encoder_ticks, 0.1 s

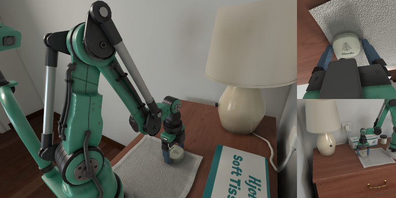R joints 13 23 159 0 90 84, 244 -57 22, 0 0 -100, -99 12 0, 68. Camera -71 -238 406, 69 57 -45, 58 -81 -13
2198,2315,3858,2049,3074,3003,68

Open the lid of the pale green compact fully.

2234,2315,3849,2098,3083,2968,68
